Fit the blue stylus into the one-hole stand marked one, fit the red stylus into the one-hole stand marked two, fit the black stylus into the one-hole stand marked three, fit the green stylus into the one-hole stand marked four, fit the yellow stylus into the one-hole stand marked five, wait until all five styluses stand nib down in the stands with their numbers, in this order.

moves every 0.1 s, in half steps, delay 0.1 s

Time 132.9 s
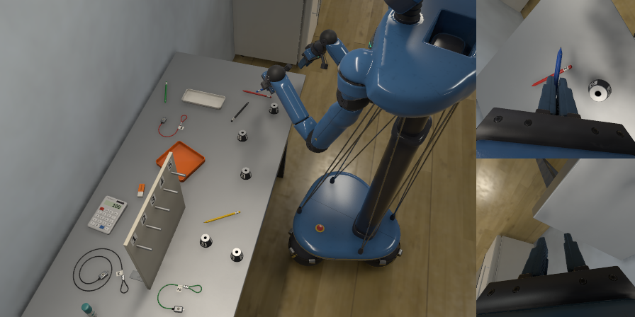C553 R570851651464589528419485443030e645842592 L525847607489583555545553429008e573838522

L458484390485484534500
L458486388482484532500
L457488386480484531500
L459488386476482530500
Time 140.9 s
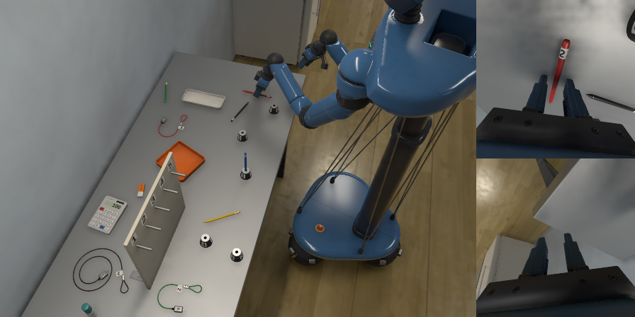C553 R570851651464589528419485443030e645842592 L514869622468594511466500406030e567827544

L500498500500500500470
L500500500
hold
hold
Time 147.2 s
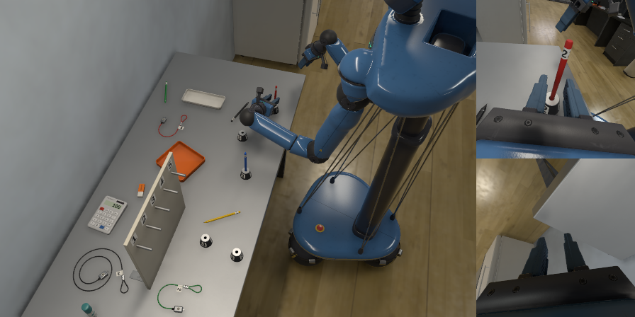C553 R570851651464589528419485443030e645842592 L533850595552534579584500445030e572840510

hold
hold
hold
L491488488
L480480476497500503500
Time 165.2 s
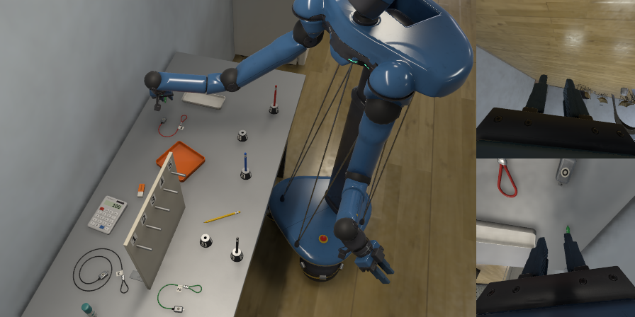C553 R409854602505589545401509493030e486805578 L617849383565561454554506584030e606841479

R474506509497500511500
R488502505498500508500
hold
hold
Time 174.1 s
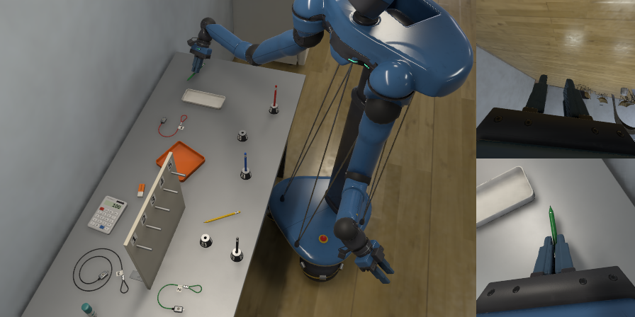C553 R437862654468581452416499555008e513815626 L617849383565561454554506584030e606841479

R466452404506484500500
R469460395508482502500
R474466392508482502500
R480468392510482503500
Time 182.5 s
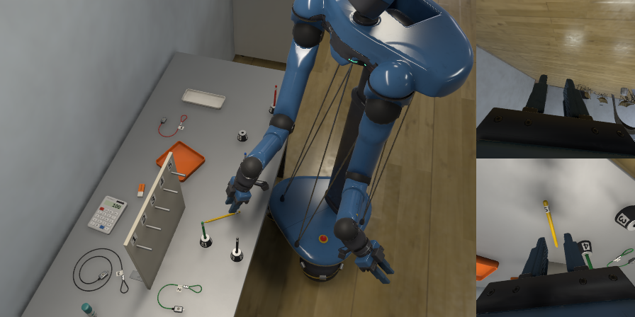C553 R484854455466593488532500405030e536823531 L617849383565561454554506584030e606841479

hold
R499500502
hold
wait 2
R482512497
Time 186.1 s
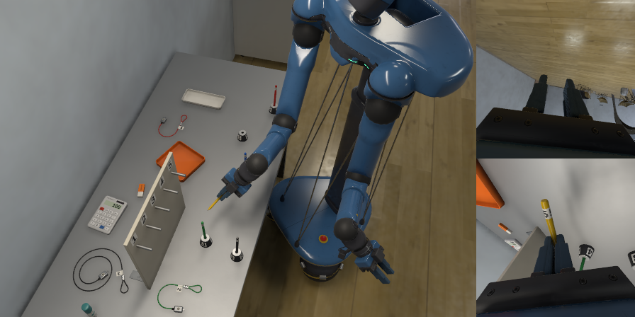C553 R475846465440580496570550449007e539827535 L617849383565561454554506584030e606841479

R508454569539466524500
R509456574544468521500
R509458576546472520500
R511462576547476518500
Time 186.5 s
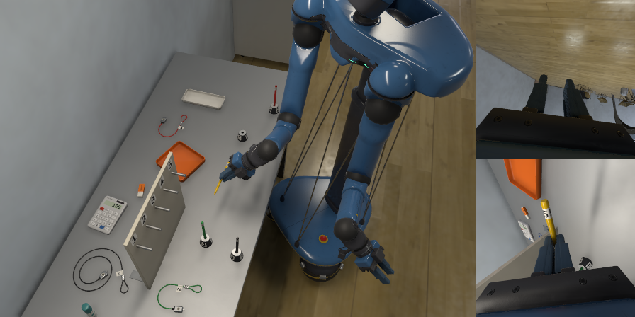C553 R477836480428569501568572486007e545833544 L617849383565561454554506584030e606841479

R513464577550478515500
R513468577553480512500
R513474575554482508500
R513478577557484506500
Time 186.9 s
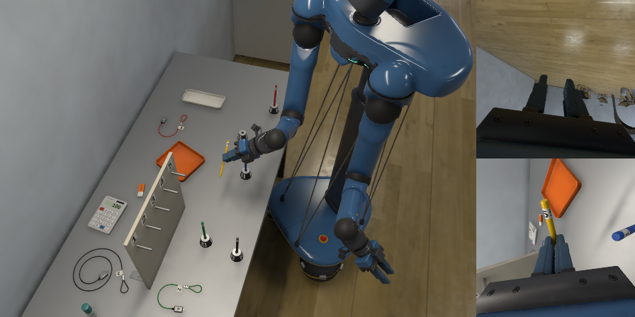C553 R479829497420559512559576526007e549836552 L617849383565561454554506584030e606841479

R514482577557486505500
R515486582556488500500
R517490584557492496500
R518498587556494494500
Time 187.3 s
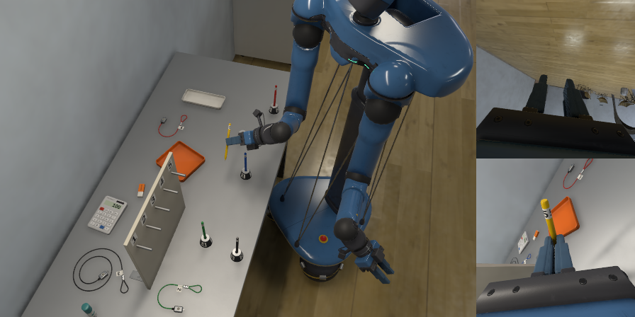C553 R483825514417549526553558561007e553839561 L617849383565561454554506584030e606841479

R519508589555496491500
R520522587553498491500
R521534584552500488500
R518542572547502489500
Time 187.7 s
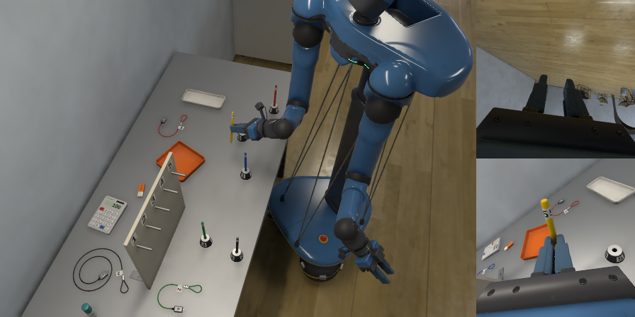C553 R487828533419540542554525581007e557841574 L617849383565561454554506584030e606841479

R513542554538502491500
R509540532523500492500
R504534514510500495500
R501518502
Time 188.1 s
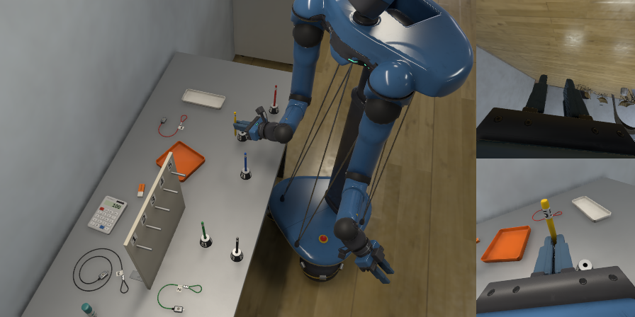C553 R489837544421534551555501584007e561841585 L617849383565561454554506584030e606841479

hold
R500500500500500500500
hold
R501500502
R511500514
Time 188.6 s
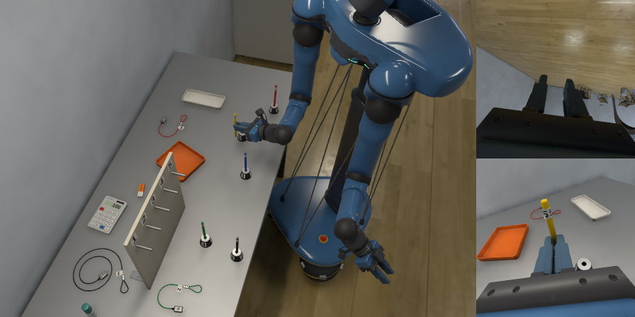C553 R489838544421534552555500584007e561841586 L617849383565561454554506584030e606841479

R519502529
R526504539
R529504542
R523506534
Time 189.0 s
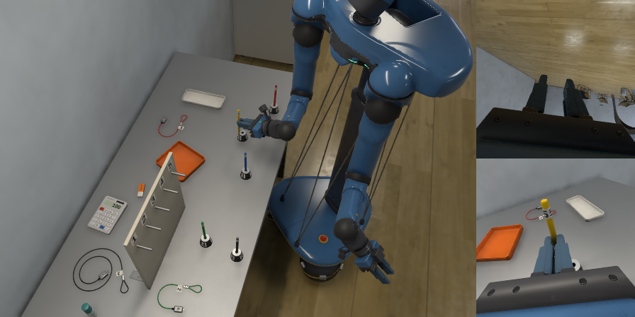C553 R494839550421534551555501584007e563841592 L617849383565561454554506584030e606841479

R514512523
R507520511
R502526501
R501528498
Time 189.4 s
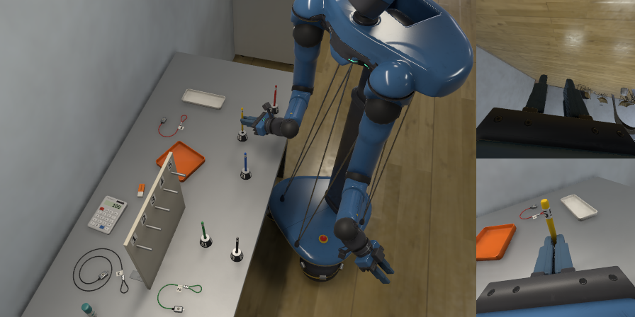C553 R497842555421534551555501584007e564840599 L617849383565561454554506584030e606841479

R500528500
R499526502
R499522502
R500516500501500498500
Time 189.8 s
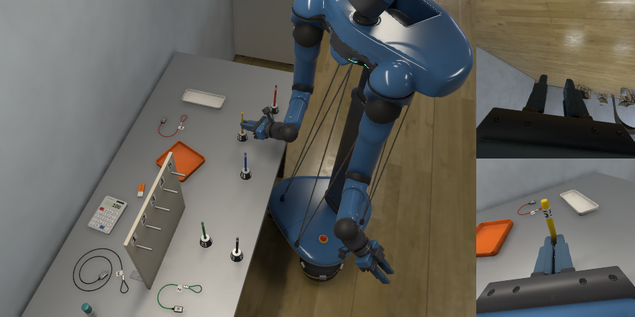C553 R496848555421534552555501583007e565839600 L617849383565561454554506584030e606841479

R501508498
R501504498
hold
hold
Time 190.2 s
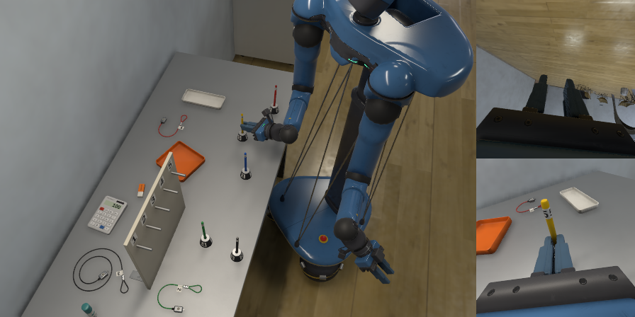C553 R497850554422534552555500583007e565839600 L617849383565561454554506584030e606841479

R500500500500500500523
hold
hold
hold
hold
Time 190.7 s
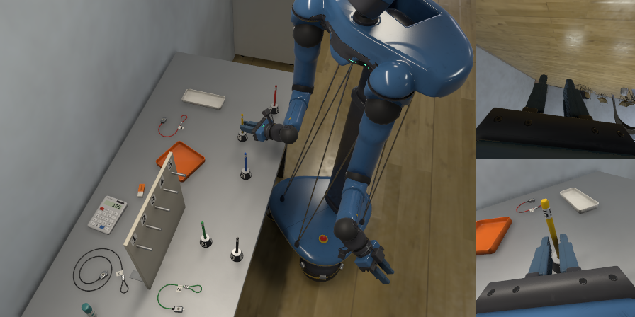C553 R497850554422534552555500583024e565839600 L617849383565561454554506584030e606841479

hold
hold
hold
hold
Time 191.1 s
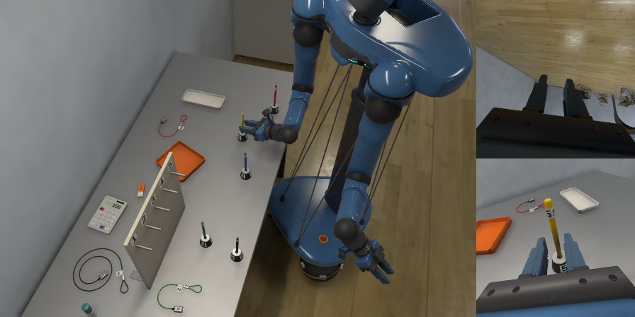C553 R497850554422534552555500583030e565839600 L617849383565561454554506584030e606841479

hold
hold
hold
R507488490498500501500
R513476477493498502500
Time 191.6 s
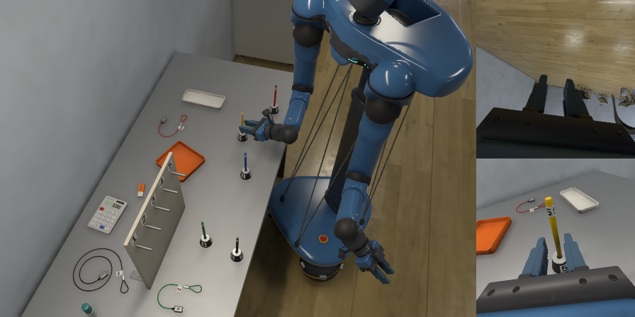C553 R497850554422534552555500583030e565839600 L617849383565561454554506584030e606841479

R504464457482496503500
R490454443474494505500
R477442439464494508500
R468432440459492513500
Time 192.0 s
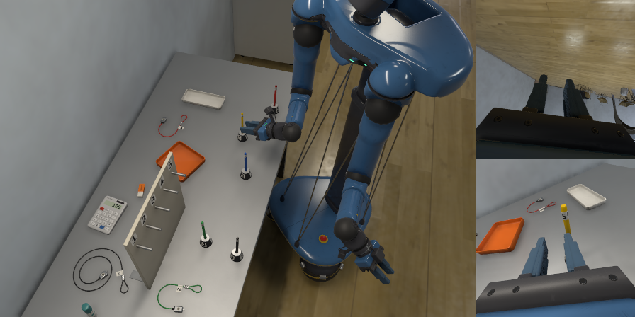C553 R497843546419538545553512584030e562841594 L617849383565561454554506584030e606841479

R463424449456492516500
R461422461457492518500
R465426477463494520500
R470434489469494520500
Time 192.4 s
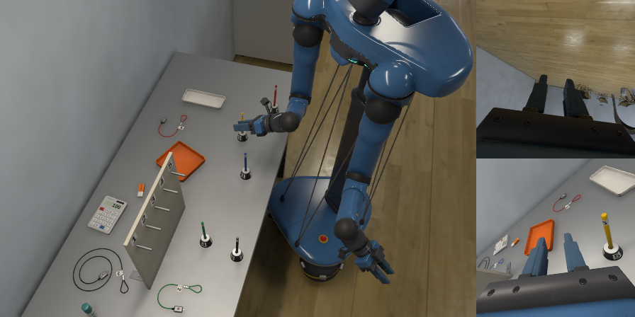C553 R489827534413541527545544578030e560841585 L617849383565561454554506584030e606841479

R479450500478494516500
R488468505486496511500
R495484503494498507500
hold
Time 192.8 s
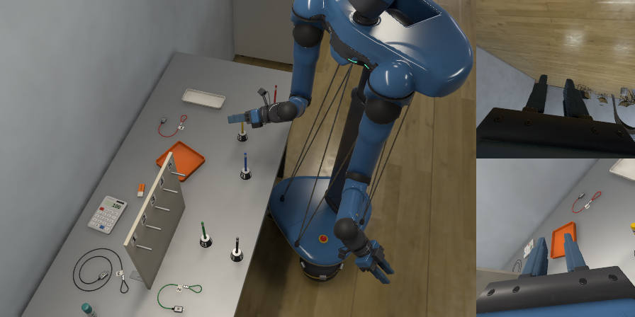C553 R485816533408535517536562570030e561841585 L617849383565561454554506584030e606841479

R500500500
R500502500500500500500
hold
R500500500
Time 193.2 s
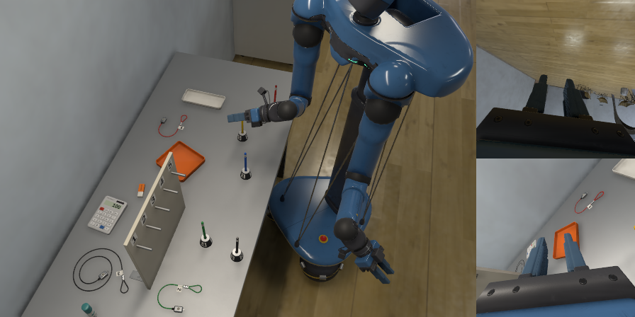C553 R484815533407534516535563570030e561841585 L617849383565561454554506584030e606841479

hold
hold
hold
hold
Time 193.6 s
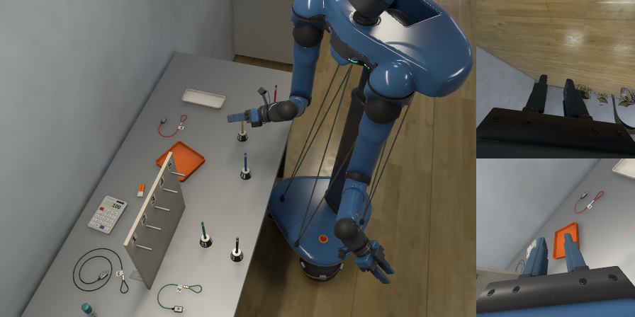C553 R484815533407534516535563570030e561841585 L617849383565561454554506584030e606841479

hold
hold
hold
hold
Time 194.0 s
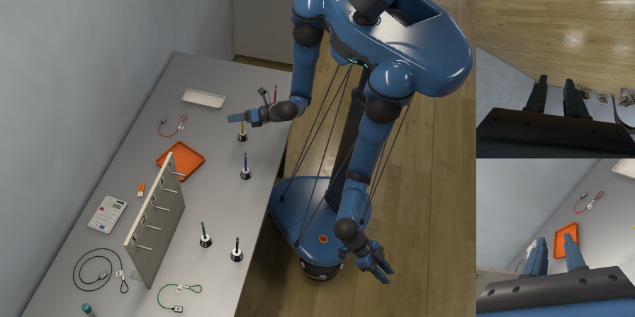C553 R484815533407534516535563570030e561841585 L617849383565561454554506584030e606841479

done
